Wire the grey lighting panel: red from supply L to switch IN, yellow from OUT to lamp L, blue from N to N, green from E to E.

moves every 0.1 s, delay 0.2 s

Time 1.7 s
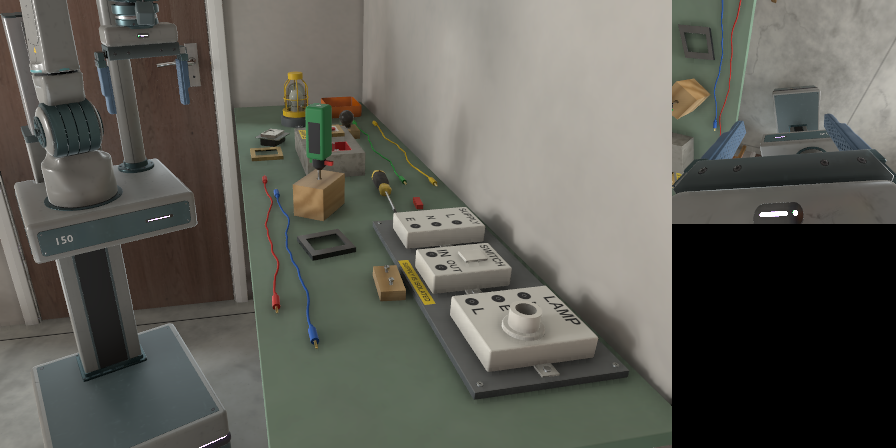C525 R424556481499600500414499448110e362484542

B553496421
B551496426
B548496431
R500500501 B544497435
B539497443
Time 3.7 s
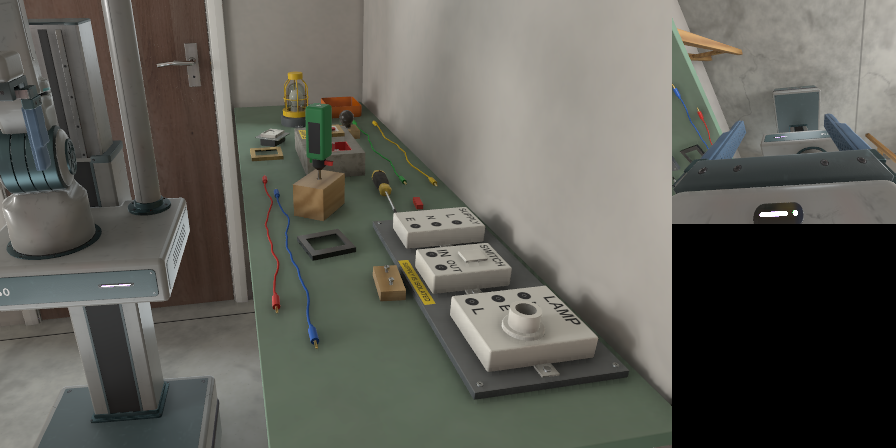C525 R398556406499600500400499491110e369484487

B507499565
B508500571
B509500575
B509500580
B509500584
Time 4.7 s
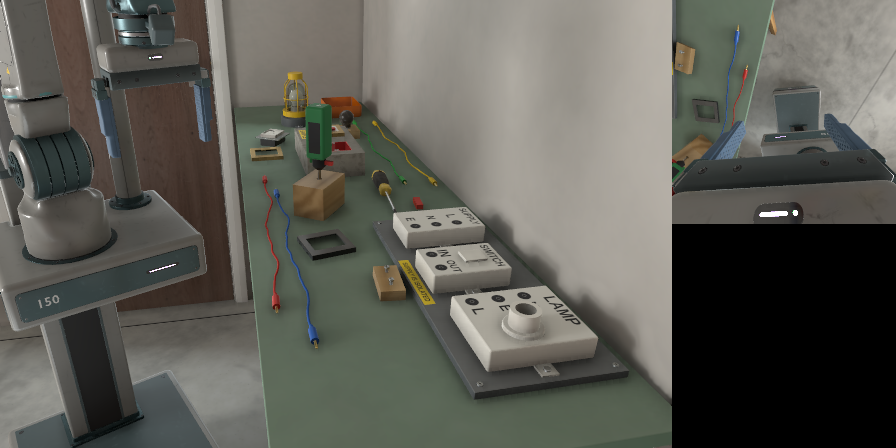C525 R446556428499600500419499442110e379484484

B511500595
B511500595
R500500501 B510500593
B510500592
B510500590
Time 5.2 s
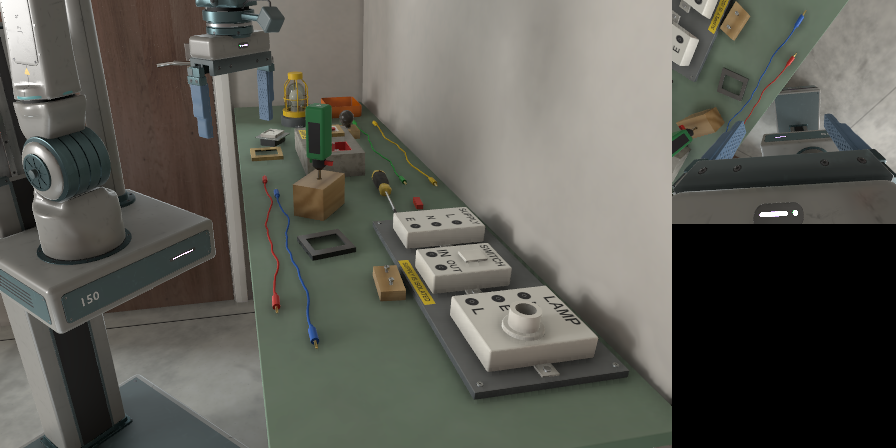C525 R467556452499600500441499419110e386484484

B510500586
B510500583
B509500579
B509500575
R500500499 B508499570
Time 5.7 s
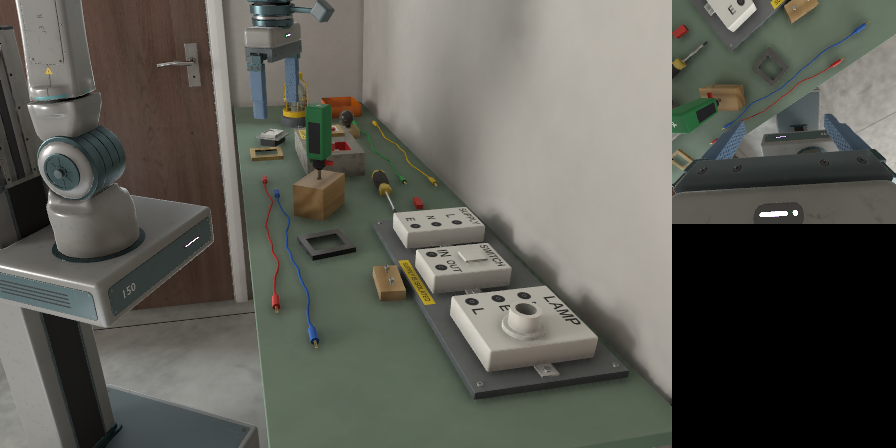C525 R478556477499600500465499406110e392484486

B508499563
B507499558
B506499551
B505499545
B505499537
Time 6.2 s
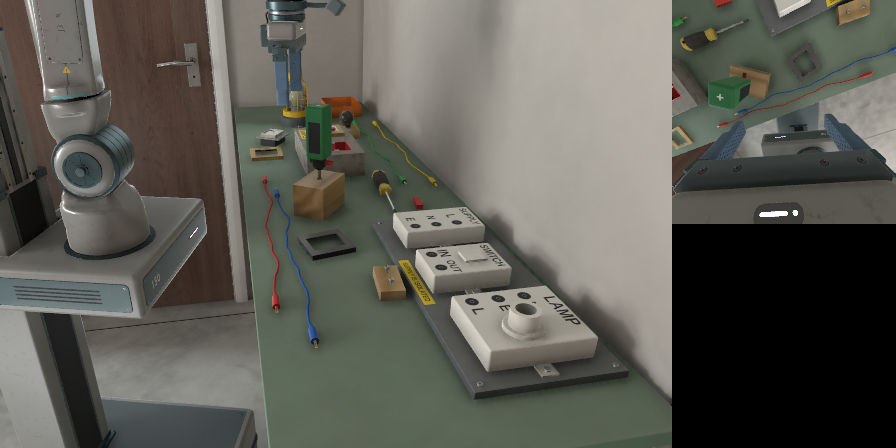C525 R482556501499600499489499401110e396484489

B505499530
R500500499 B504499522
B502499515
R500499499
hold
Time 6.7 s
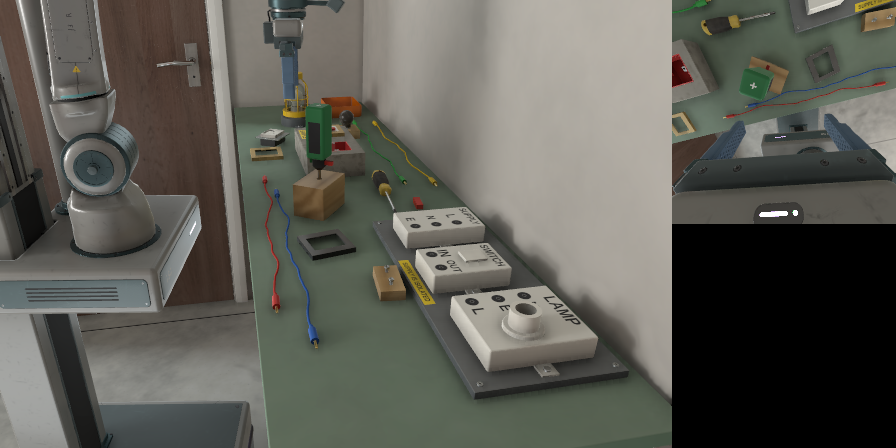C525 R482556512499600499500499400110e398484490

hold
hold
hold
hold
hold
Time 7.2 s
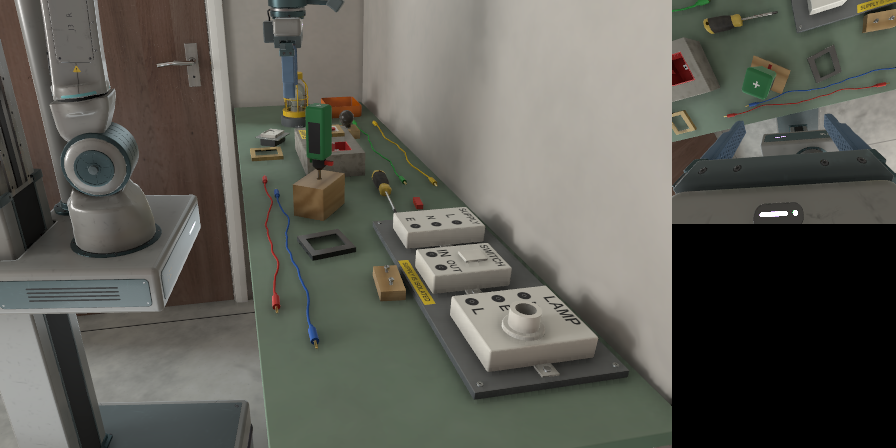C525 R482556513499600499501499400110e398484491

hold
R500506489500497501500 B500500500
R499512478500493502500
R499516471500488503500
R499516471500484504492
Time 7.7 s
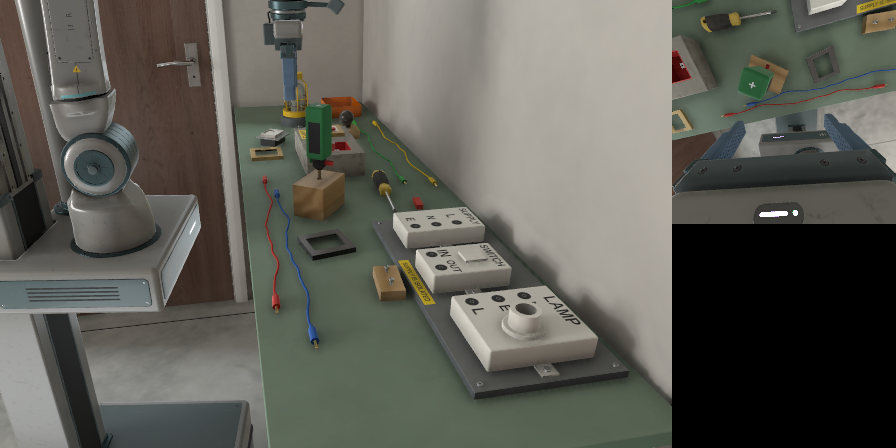C525 R482558510499600499504499400110e398484491

R499516471499482505500
R500516470498482505492
R499516471498481505500
R499516471497481505493
R499516471497481505500
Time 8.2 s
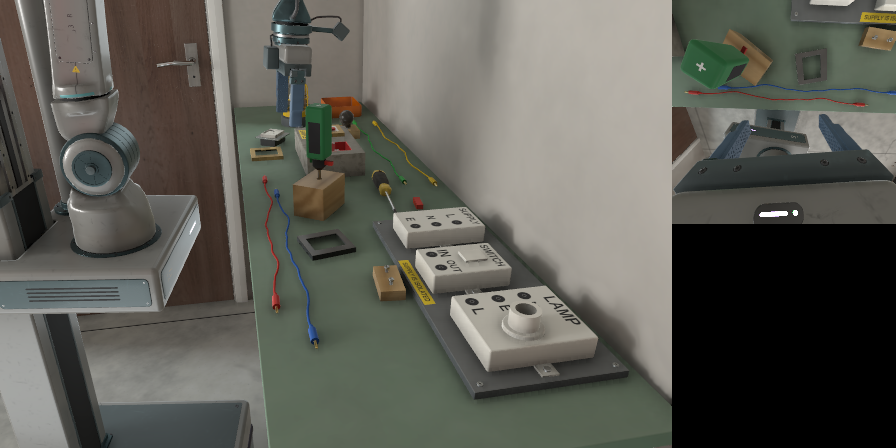C525 R481565496492600498529500404095e401485490

R500516471497482504493
R500516471497482504500
R500516470496481504493
R500516471495481504500
R499516471495481503494
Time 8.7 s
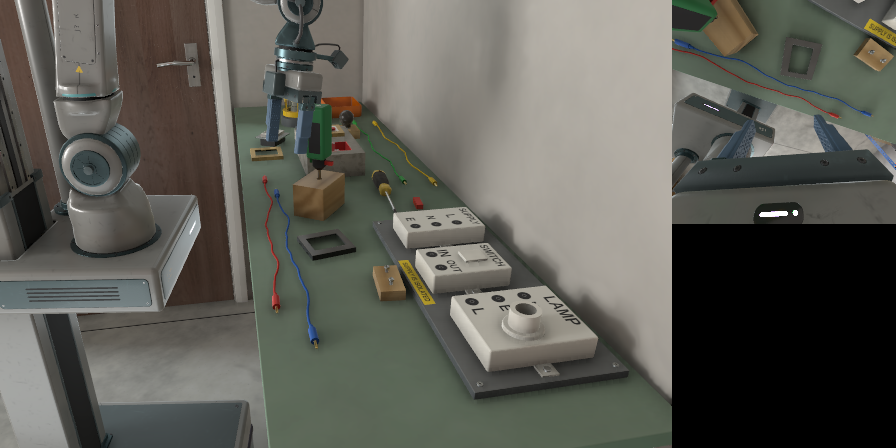C525 R480574480485598488562501422074e406485489

R499517471496482503500
R500517471496482503493
R501517472495481503500
R500517472494481502500
R500517472494482501500
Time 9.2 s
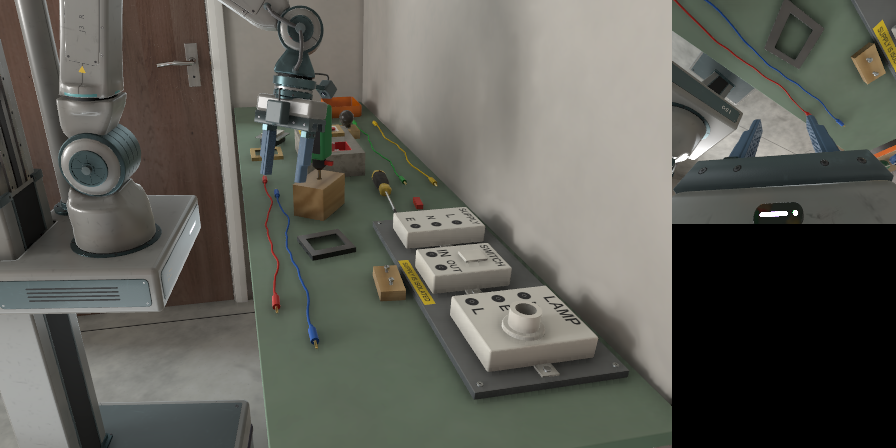C525 R479583465484596476585501447061e411486488

R500517472495482501500
R500517473495481501500
R500518473494481501500
R500518473494481501500
R500519473494482500500
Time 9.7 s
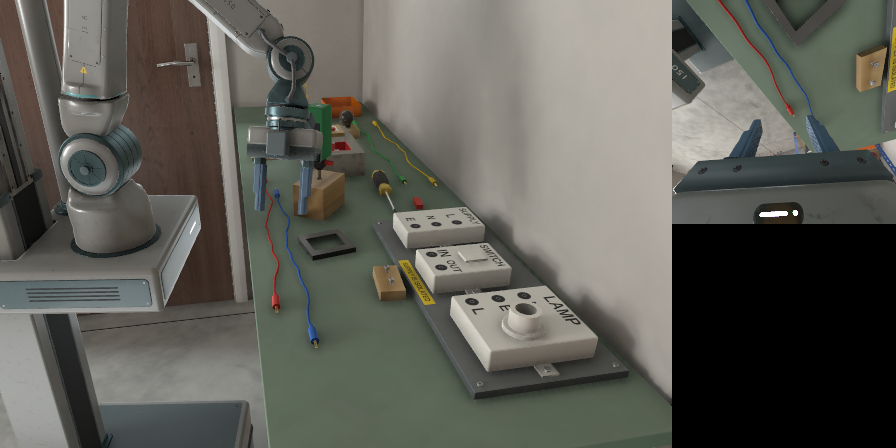C525 R479592450492593463598500479061e414486487

R500519473495482499500
R500520474495484499500
R500518477497489500500
R500515482498495500500
R500508489
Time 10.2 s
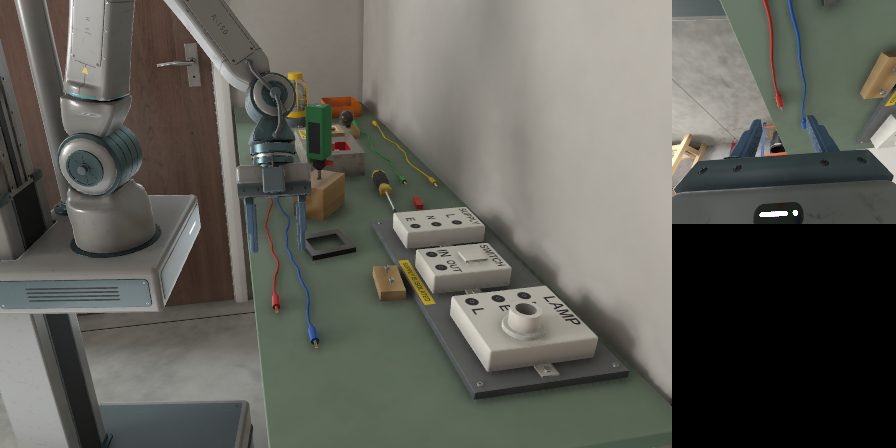C525 R479603436505589454600500510061e418487485

hold
R500499500500500500500
hold
hold
R499505499496500500465
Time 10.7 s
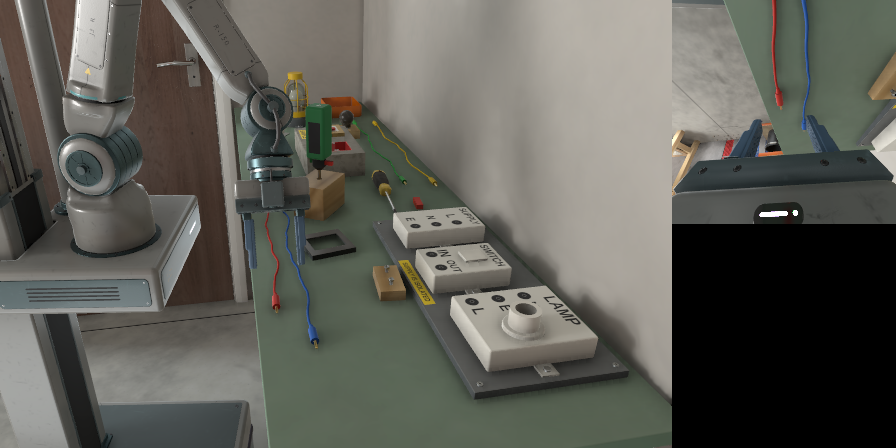C525 R478606433506588453599500512061e422488483

R498510497492500499500
R497515497488499498500
R497518496485499498500
R498520497485499498500
R499520497487500498500
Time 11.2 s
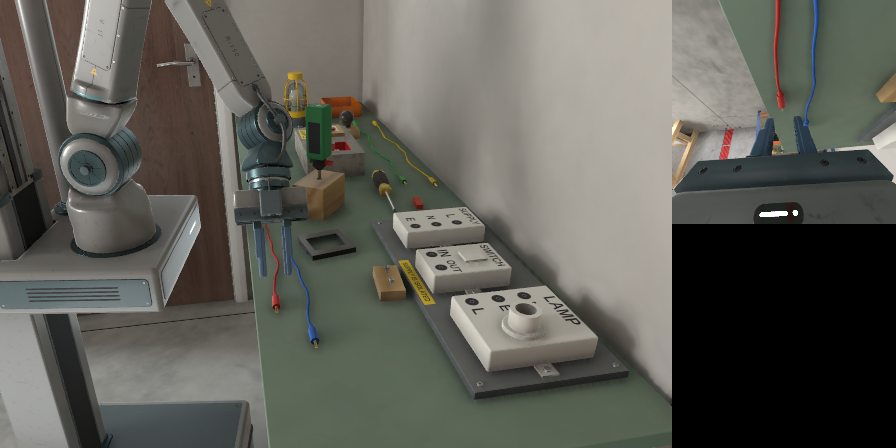C525 R477610431507582443599500513026e426489485

R499518497492500498500
R499516498496500498500
R500510500498500499500
hold
hold
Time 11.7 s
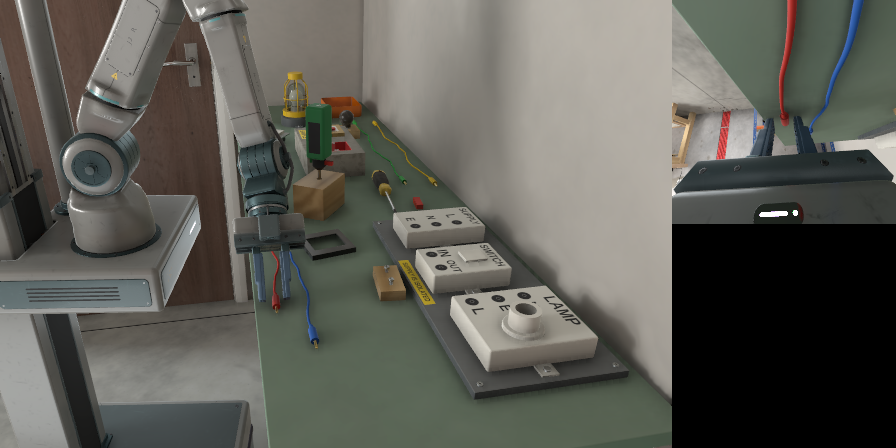C525 R477619430510571430599500514026e442496489

hold
R500500499500500500474
hold
hold
hold
R500498500
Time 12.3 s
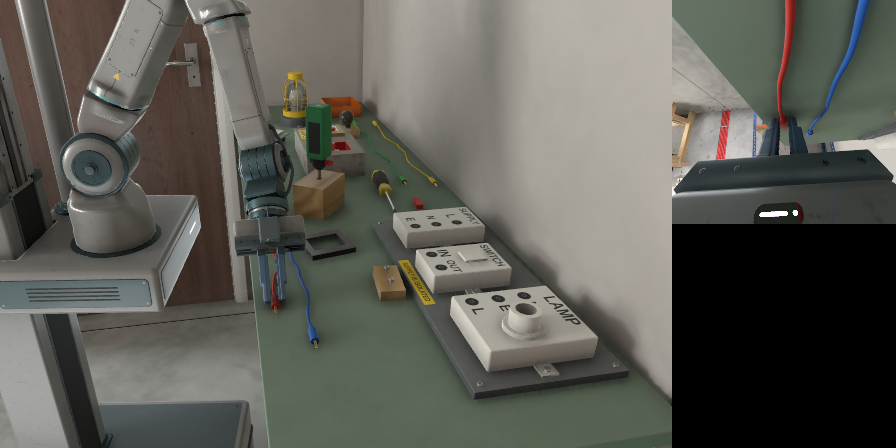C525 R477620430510570430599500514011e444497490

R500488500
R501476499502500500500
R501462497506500501500
R502452496511500502500
R502448495514500502500
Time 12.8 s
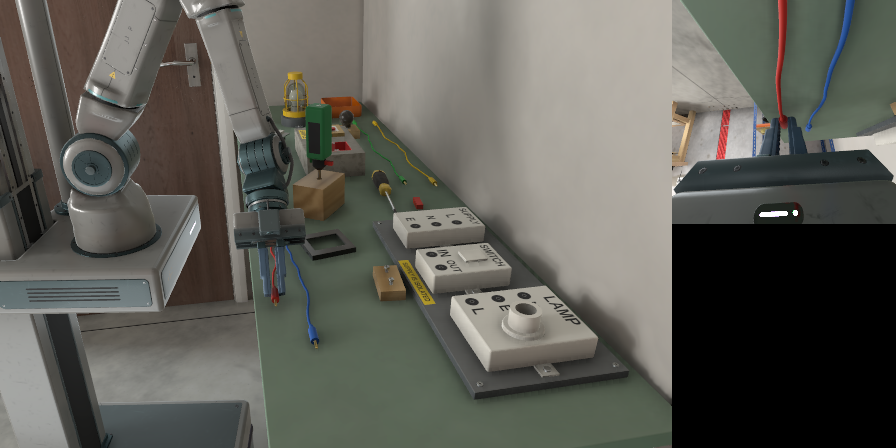C525 R477616430510570430599500514010e438494489

R502449496516500503500
R503449496518500504500
R503448497520499503500
R502447497521499503500
R502447497520499503500
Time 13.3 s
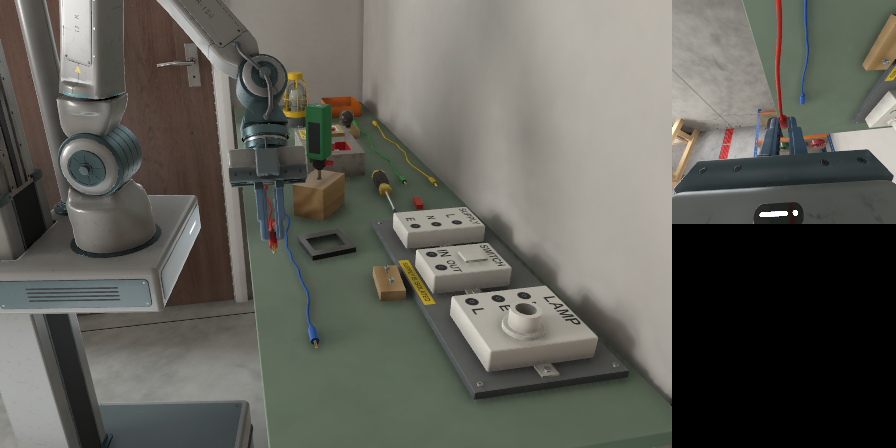C525 R478589428506586450599500513010e410485485

R504447496520499504500
R506448494520500504500
R509453487520502503500
R512459480519505502500
R516471473518509502500
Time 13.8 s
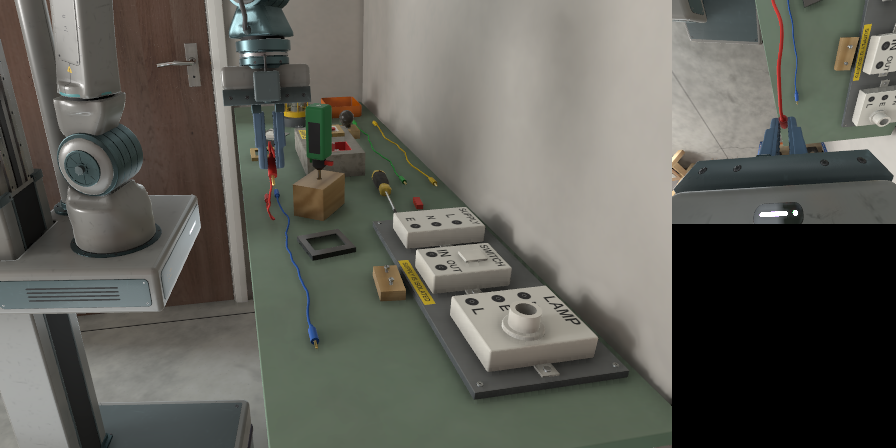C525 R479564426503598481599500513010e407485483

R519483468517511502500
R524497469516512501500
R529508475516512501500
R532516491516513500500
R534520508516513499500
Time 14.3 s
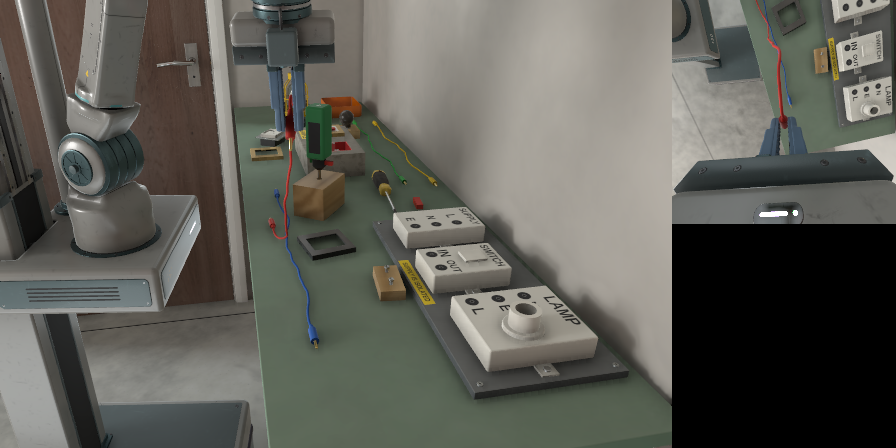C525 R487547414501599513600499500010e430493470

R531520522516513498500
R529520528516512497500
R527519531516512496500
R525518533515512495500
R523517534515512495500e502498507
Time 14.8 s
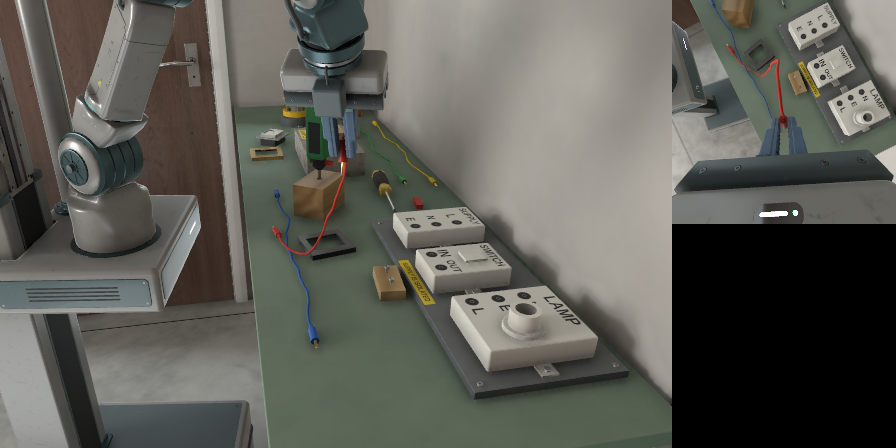C525 R505556417510590542597500476010e443502460

R522517535515512495500e501498508
R524518537513513495500e498495511
R526519541510515495500e495493515
R527520544506516496500e494491520
R528522545502516498500
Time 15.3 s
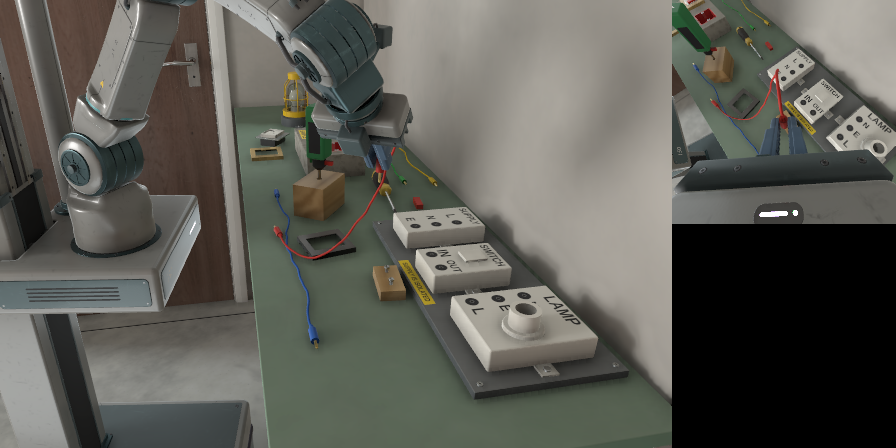C525 R518566434530575560589500455010e443501463

R528521545500515500500
R528522545500516500500
R529524543500516500500
R530526541500516500500
R531528538500516500500
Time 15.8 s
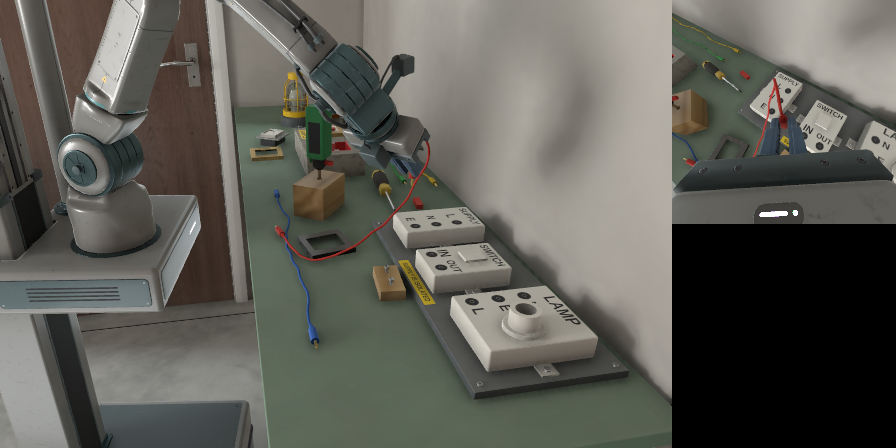C525 R531576455547570554575500434010e441497474

R531531536500515500500
R531532530500512500500
R529531524500509500500
R523524516
R514516510
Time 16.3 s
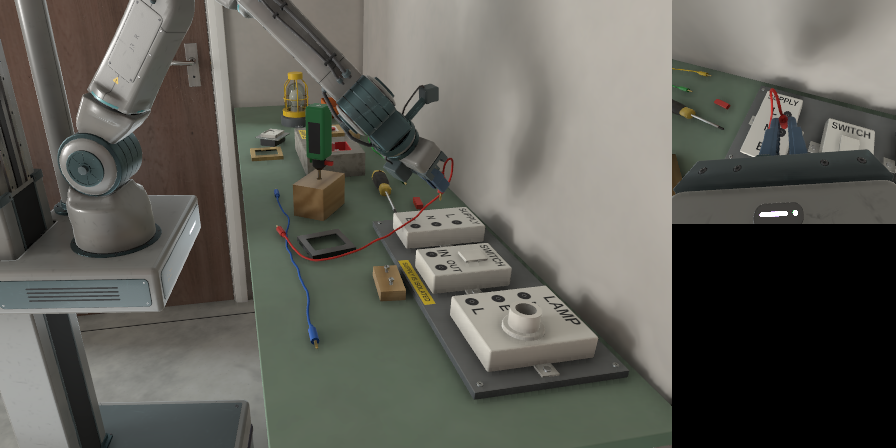C525 R549592476560570538553500415010e448500482

R507508504
hold
hold
hold
hold
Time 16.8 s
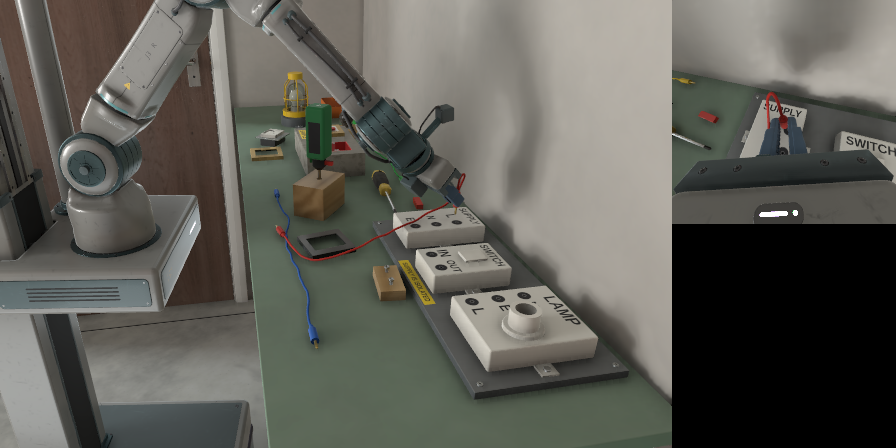C525 R557600481562570535549500413010e455504483

R501502497
R502505495500500499500
R502506496
R501506498
R500506500e504503503
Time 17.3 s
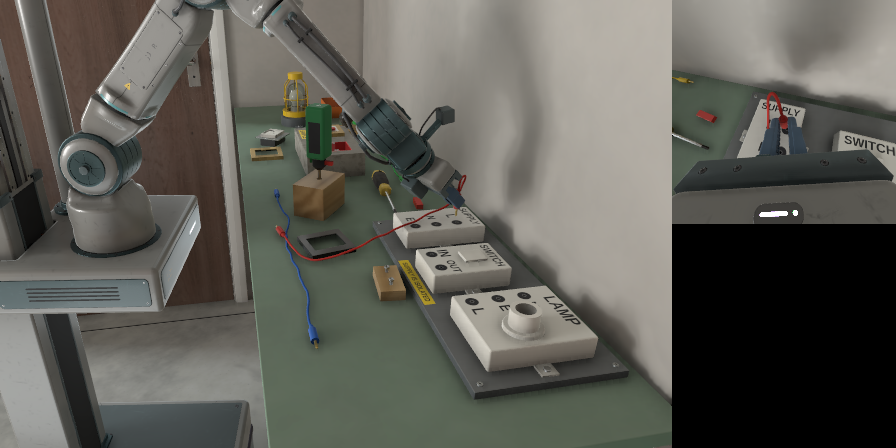C525 R557601480562570535549500413010e456505482

R500508500
R500509501
R499509500
R499510499
R499512499
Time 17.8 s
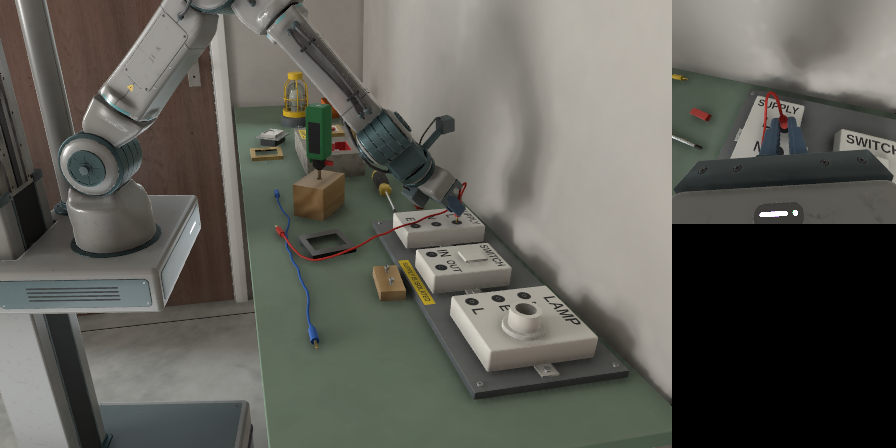C525 R557604480562569536550500413010e458507482

R499512499
R499514499499501502500
hold
R499510499
hold
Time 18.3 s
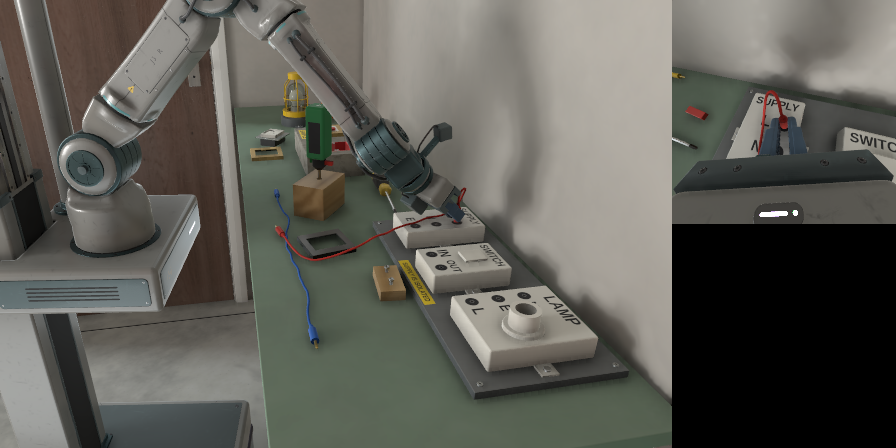C525 R557607480564568536549500413010e459508481

hold
R499507499499500502500
R499504499
R499501499
R499498499
hold
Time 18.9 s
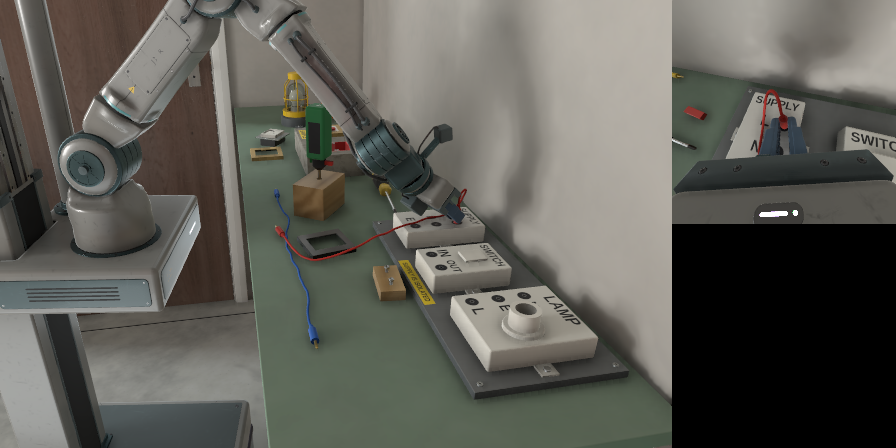C525 R557607480563569535549500413010e459508481

hold
R499499500
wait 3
R500500500
hold
hold
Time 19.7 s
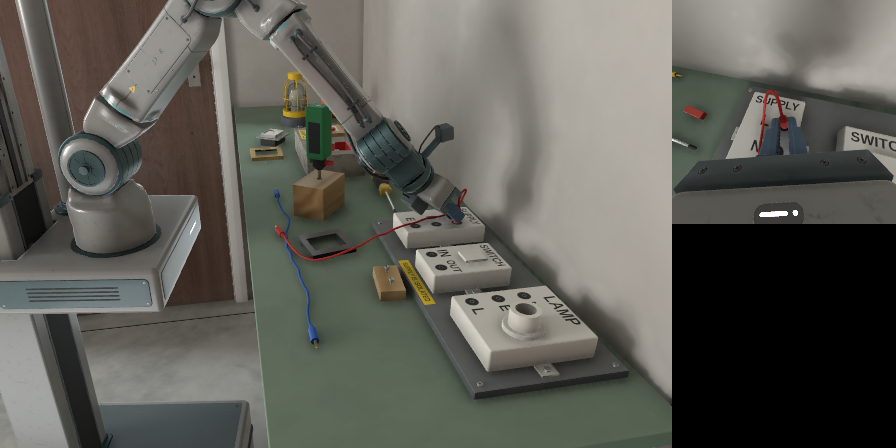C525 R557607480563570535549500413010e459508482

hold
R500500500500500500510
R500500500500500500508
hold
hold
hold
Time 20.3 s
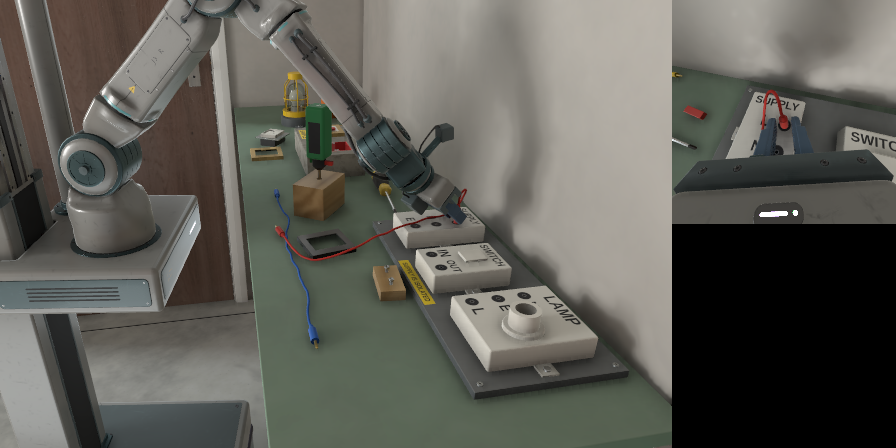C525 R557607480563570535549500413018e459508482

hold
R492487495
R483474490
R475466489499503502500
R472469492498508506500
R474474495496512509500
R477479496495515510506
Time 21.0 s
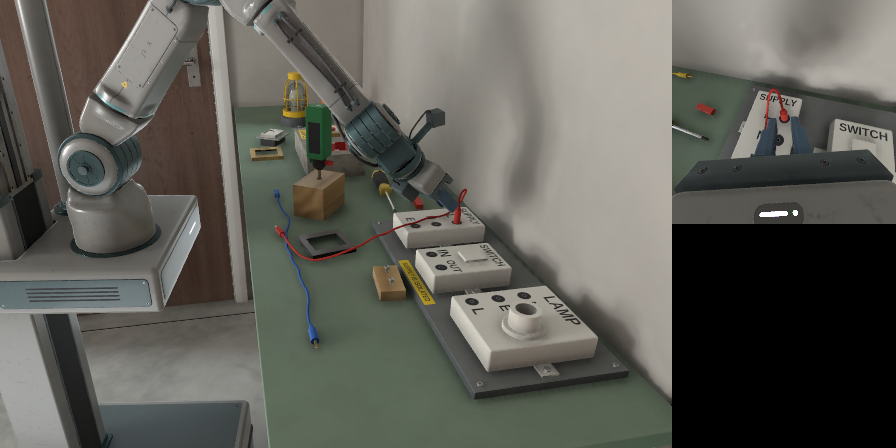C525 R551599477562570534547500412018e451502482

R479484497496516511500
R478487499496516512505
R476490500497516512500
R474493501498516512504
R473496502498516513500
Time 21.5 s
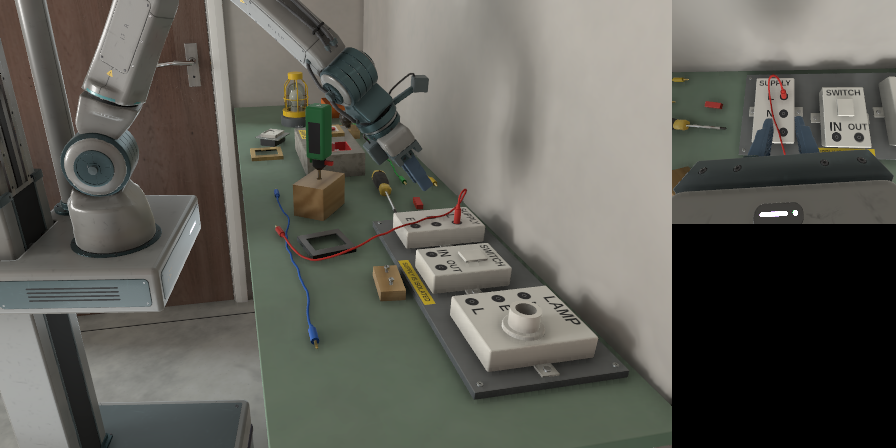C525 R539588475554583514524500403029e436493492

R473498503499516513505
R474500504500516513500e491499518
R473501504501516513505
R474502505501516513500
R474503505502516512505
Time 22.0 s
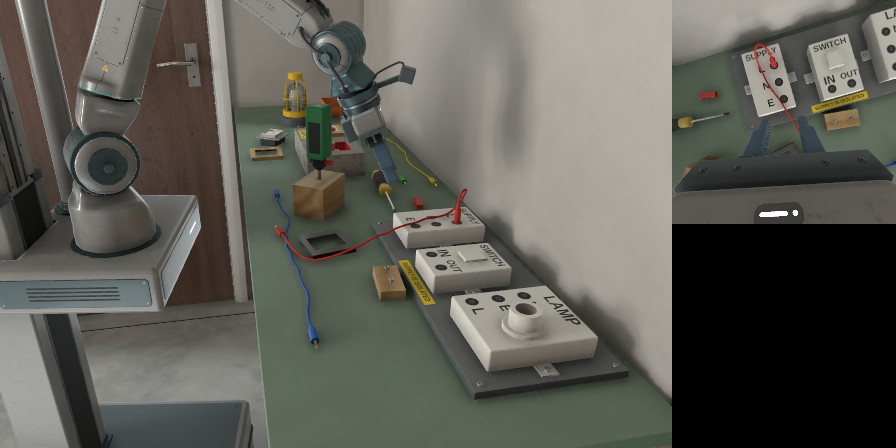C525 R526586476539592500498500400038e429491502

R474504505503516512500
R474505506503516512504
R474505506504516512500
R474505506505516512505
R475505505505516511500
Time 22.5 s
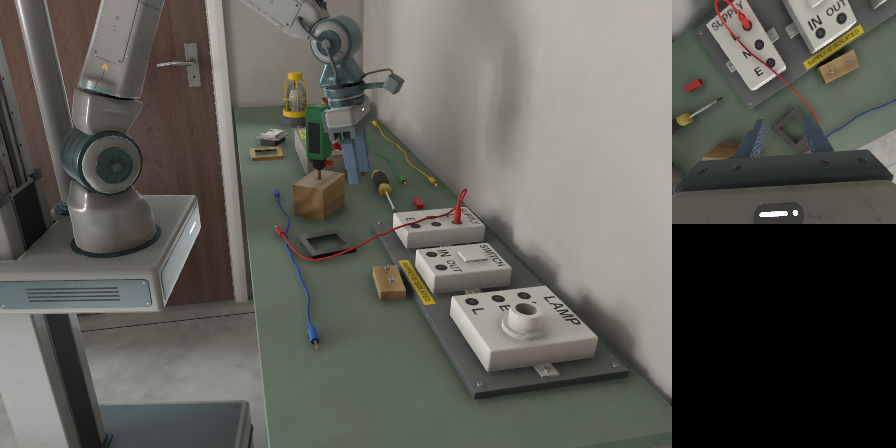C525 R511587479515599495466500406052e427491506

R475506506506516511500
R475506507507515511500e502501503
R475506507507515510500e502501502
R476507507508516509500
R476508507508516509503
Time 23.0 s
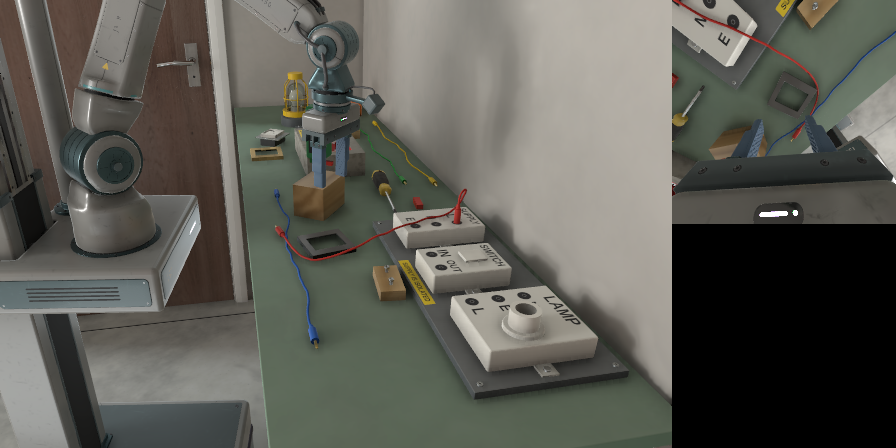C525 R498590483495600504441500419057e427491507

R477509506509516509500
R477509507509516508500
R478510507510516507500
R478511508510515507500
R480514509510515507500
